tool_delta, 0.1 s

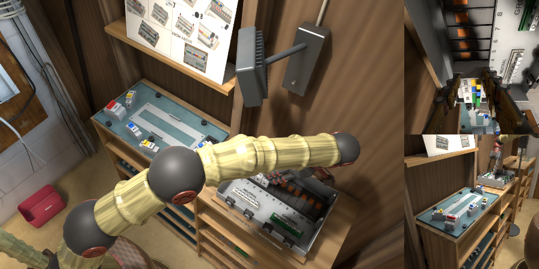R 232 821 480, -36 89 29, -62 1 -79, 43. Base. Camera 919, -1 79 61, 100 1 0

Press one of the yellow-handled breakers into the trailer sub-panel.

R498500499499501501490 B500500500
